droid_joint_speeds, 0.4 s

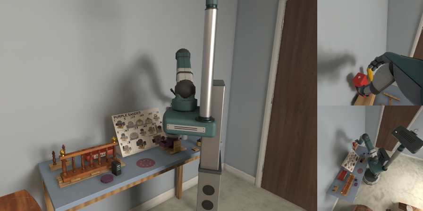R joints 78 51 100 -29 61, 235 -664 262, 62 -40 -68, -54 -84 1, 62, tips 16 8 124, 21 85 125, 4 86 125. Torso joints 819. Base. Camera -86 1114 684, 25 -94 -23, -97 -26 0

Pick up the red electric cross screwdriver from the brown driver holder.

[0.01, 0.23, -0.12, -0.14, 0.05, 0.35, 0.000, 0.000, 0.000, 0.000, 0.000, 0.000, 0.000, 0.000, 0.000, 0.000, 0.000, 0.000, 0.000]
